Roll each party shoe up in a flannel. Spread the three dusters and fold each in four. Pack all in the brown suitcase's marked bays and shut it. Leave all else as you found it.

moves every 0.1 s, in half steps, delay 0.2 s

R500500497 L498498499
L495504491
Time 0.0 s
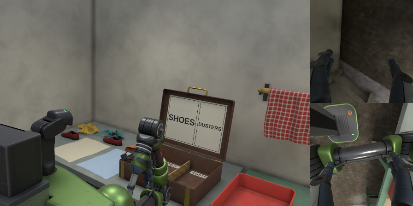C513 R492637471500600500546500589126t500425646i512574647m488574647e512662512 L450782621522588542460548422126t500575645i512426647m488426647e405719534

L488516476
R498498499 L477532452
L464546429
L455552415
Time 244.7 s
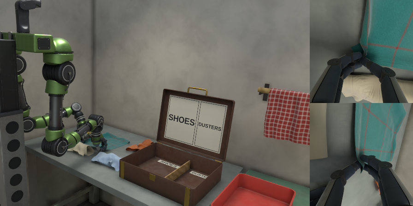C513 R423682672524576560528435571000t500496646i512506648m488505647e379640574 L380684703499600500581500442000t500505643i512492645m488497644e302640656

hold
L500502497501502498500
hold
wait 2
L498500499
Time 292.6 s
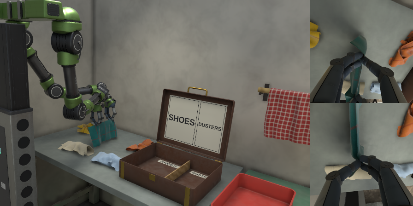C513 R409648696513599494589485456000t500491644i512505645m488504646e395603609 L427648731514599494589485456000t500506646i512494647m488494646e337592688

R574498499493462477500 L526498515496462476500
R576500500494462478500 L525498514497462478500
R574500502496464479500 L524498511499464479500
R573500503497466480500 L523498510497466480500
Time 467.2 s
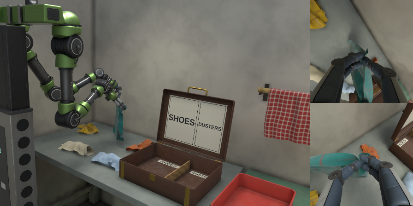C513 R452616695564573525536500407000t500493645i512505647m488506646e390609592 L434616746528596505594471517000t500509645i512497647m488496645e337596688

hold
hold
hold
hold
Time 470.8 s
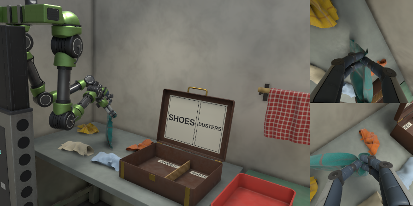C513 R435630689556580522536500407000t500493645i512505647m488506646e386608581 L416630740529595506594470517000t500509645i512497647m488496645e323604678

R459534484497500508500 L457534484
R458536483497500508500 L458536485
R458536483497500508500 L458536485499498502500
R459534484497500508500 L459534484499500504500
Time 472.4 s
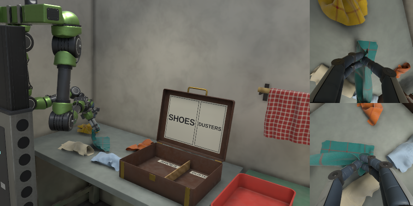C513 R409652679543589516536500407000t500493645i512505647m488506646e390605568 L390652730524597505595475517000t500509645i512497647m488496645e303609661

R485510493 L483510492
hold
L497500498
R498498499
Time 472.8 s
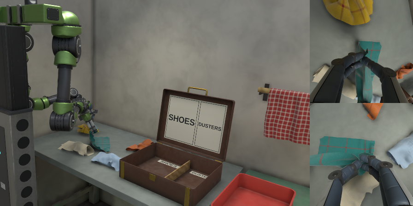C513 R406654678541590516536500407000t500493645i512505647m488506646e391605566 L387654729524597505595475517000t500509645i512497647m488496645e300609658

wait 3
R503502500499500504500 L504502501499500502500
R507506501498502506500 L510506500498502503500
R513512503495504509500 L514510501499504504500
R516514502495506509500 L517512501501504506500
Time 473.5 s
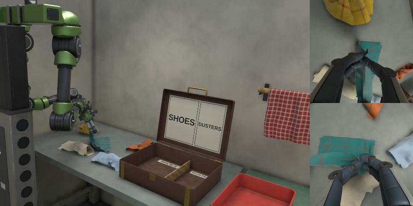C513 R406655678540590516536500407000t500493645i512505647m488506646e391605566 L387655729524597504595476517000t500509645i512497647m488496645e300609658

R518516503497506510500 L520516500499504507500
R517518501496506512500 L522516502499504507500
R519520502496506512500 L523518503499506507500
R520520503496506512500 L524520501499506507500
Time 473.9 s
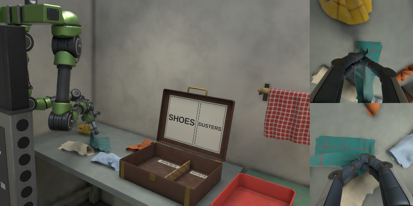C513 R408657679535593512533500405000t500493645i512505647m488506646e389605569 L390657730520598503597479515000t500509645i512497647m488496645e303609661

R520522503497508513500 L524522501499506507500
R520522503496508515500 L524524501498504509500
R520524503496508515500 L526524502498504509500
R522526504496506515500 L526524502498504509500
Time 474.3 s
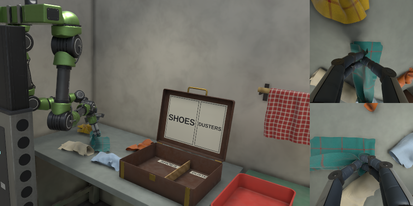C513 R412661679528596509529500404000t500493645i512505647m488506646e387606572 L395661730516599502598484512000t500509645i512497647m488496645e307608665

R522528504496506515500 L526526502499504507500
R520528503496506515500 L524526501499506507500
R520528503496506515500 L526526502499506507500
R520528503496506515500 L526526502499504507500
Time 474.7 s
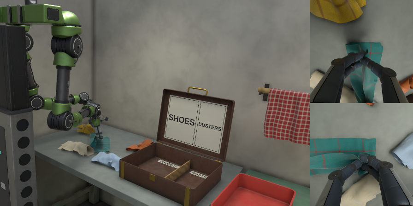C513 R415666680519598505525500403000t500494645i512505647m488506646e386607576 L399666731511599501599489510000t500509645i512497647m488496645e312607669

R522528504496506515500 L526528502499504507500
R522528504496506515500 L526528502501504508500
R520528503496506515500 L524528501501504508500
R519528502497504513500 L523528503499504507500
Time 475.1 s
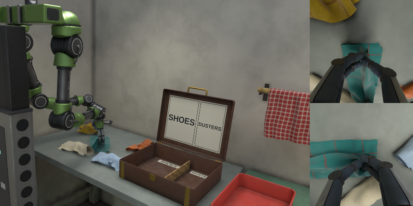C513 R419671681510599502521500402000t500494645i512505647m488506646e386608582 L404671731506600500600494507000t500509645i512497647m488496645e317606673

R516528502499504512500 L520528500499504504500
R514526501498504509500 L517526501499502504500
R510526500499502507500 L513526500500502503500
R508524499 L512524501
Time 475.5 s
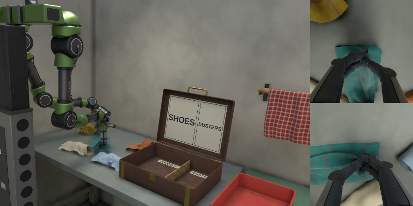C513 R422677682502600500519500402000t500494645i512505647m488506646e387608586 L408676732502600500600498504000t500509645i512497647m488496645e323604677

R507522501 L508524499
R504522501 L507522501
R503520500 L504520498
R501518498 L503518500
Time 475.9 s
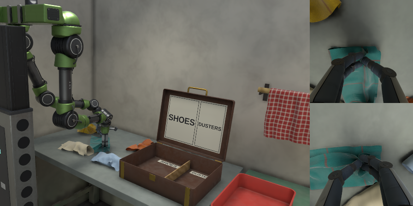C513 R424681682500600500518500402000t500494645i512505647m488506646e388609589 L410681732501600500600499504000t500509645i512497647m488496645e326603679

hold
L498506499
R500500500 Lm500507497
hold
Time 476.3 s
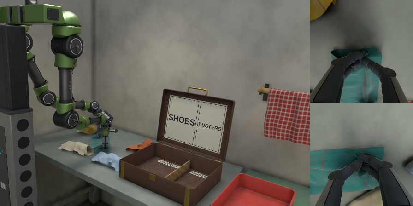C513 R424684682500600500518500402000t500494645i512505647m488506646e388609590 L410684732500600500600500504000t500509645i512497647m488496645e328602680

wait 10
R498500499
L498500499
R498502499 L498502499
R498502499 L500504500
R498504499 L500504500
L498506499
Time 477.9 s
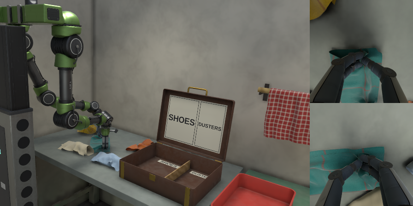C513 R425684682500600500518500402000t500494645i512505647m488506646e388609590 L410684732501600500600499504000t500509645i512497647m488496645e328602680

L498506499
L498506499
hold
hold
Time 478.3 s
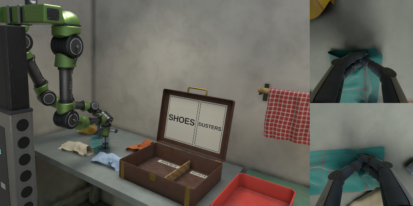C513 R424684682500600500518500402000t500494645i512505647m488506646e388609590 L411685732501600500600499504000t500509645i512497647m488496645e328602680

Rt500512494m500491496 Li500510495
R498502496t500504496i500497497m500498498 L500506497t500495497i500503498m500500499
R501502493t500490499i500511499m500511500 L502506497t500508500i500488500m500487501
R500502490t500480500i500520500m500520500 L504506498t500517501i500479500m500479501
R500500490t500478501i500522501m500521501 L504504498t500520502i500477501m500478502
R499498492t500485501i500515501m500514501 L502504497t500519501i500477501m500479501
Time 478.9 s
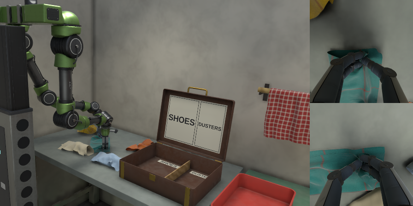C513 R424684682500600500518500402000t500492644i512506646m488507645e388609590 L411685732501600500600499504000t500509644i512495646m488494645e329602681

R499498492 L502504497t500514500i500482500m500483501
R499498492t500499500 L502504497t500511500i500486500
R501500493 L504504498i500490501
R501500493 L504504498t500499500i500500501m500500501
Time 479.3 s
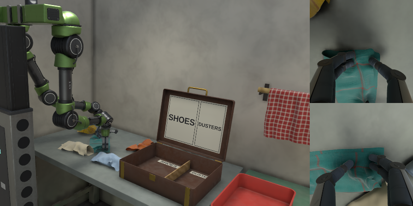C513 R425685680500600500518500402037t500472645i512526647m488526647e388609589 L412685732501600500600499504037t500528645i512474645m488473646e330601681

R501502493 L504504498t500490499i500508500m500507500
R502502491 L504504498t500485497i500513499m500512499
R502504491 L504504498m500511498
R500504490 L504502498t500491498i500509499m500509499
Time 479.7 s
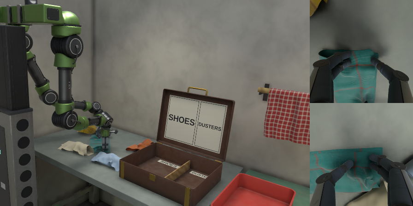C513 R425685679500600500518500402038t500472645i512527647m488527647e387608588 L413685732501600500600499504042t500529645i512470646m488470646e331601682

R500502490 L504502498t500496500
Lt500500502i500502501m500502501
hold
Ri500502501 Lt500502502
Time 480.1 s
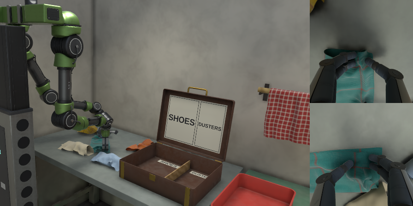C513 R425685678500600500518500402037t500472645i512526646m488526646e387608588 L414685732501600500600499504018t500516642i512482644m488481645e332600682

Rm500502501 Lt500502501i500499501
Ri500503501 L498502499
Rm500503501 Lm500499501
Lt500502501
R500502500 L500502500i500498501
R505504504m500503500 L503502502m500499501
R512502507i500503500 L507504508
R517502511i500503500m500503500 L510504510
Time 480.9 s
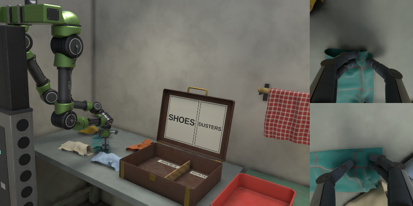C513 R425685678500600500518500402037t500472645i512526647m488526647e387608587 L415685732501600500600499504021t500519645i512482645m488481646e332600682

R520502513i500503501 L510504510
R519502515 L510504510
R517502513 L509504512
R517502513500500500500t500503500i500498500m500498500 L509502512
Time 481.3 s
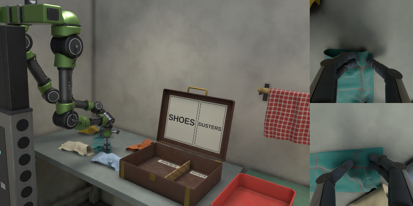C513 R428685679500600500518500402039t500472645i512528646m488528646e388609590 L417685734501600500600499504022t500520645i512481646m488481646e334599684

R519502512t500506499i500495499m500495499 L509502512
R519502512t500508498i500493499m500493499 L510502510
R517502513 L510504510
R517500513t500502500i500497500m500497500 L510504510500500500500
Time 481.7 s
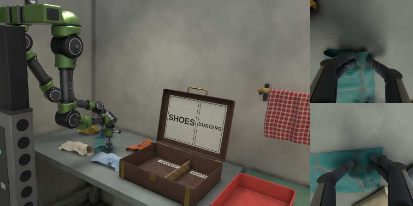C513 R431685682500600500518500402033t500475645i512526646m488526646e390609593 L419685736500600500600500504022t500520645i512481646m488480646e337597686

R517500513 L510502510
R517502513t500498501 L510502510
R516502512t500499501 L508502509
R509502507t500499501i500501501
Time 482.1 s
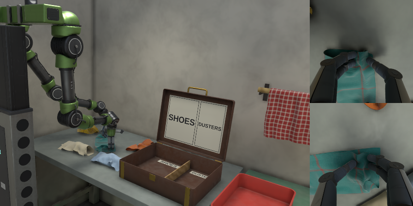C513 R434685684500600500518500402026t500479644i512522646m488522646e392609596 L421685738500600500600500504022t500520645i512481646m488480646e340595689

Rt500499501m500501501 L500502503
hold
hold
R500496500 L497490500t500501500m500499500
R500490500t500497500i500502500m500502500 L496474499t500504500i500497501m500497500
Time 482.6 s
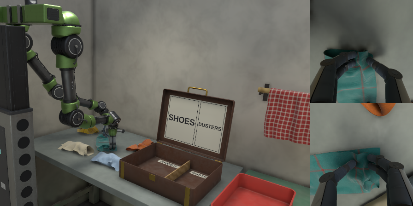C513 R436685685500600500518500402027t500478645i512522646m488522646e393609598 L422685739500600500600500504022t500520645i512481646m488480646e342593690

R500478500t500495500i500505500m500504500 L492452497503506500500t500507501i500494501m500494501
R498468499t500494500i500505500m500505500 L485436493506512499500t500508500i500492500m500493500
R498462499t500495500 L473434486508522499500m500494500
R497464500501502498500 L462440481511530499500i500496500
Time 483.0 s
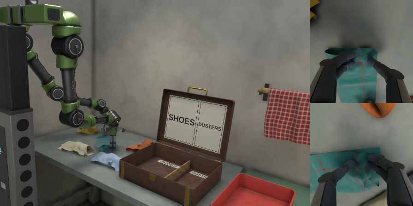C513 R436683686500600500518500402033t500475645i512525646m488525646e393609598 L422680739501600501600499502030t500524645i512477647m488477647e340595689

R498466506 L457448477512536497500
R499466512500502497500 L457454477514538495500
R499468517500500497500 L457460477514540495500
R500470520501500496500 L456462479514540495500
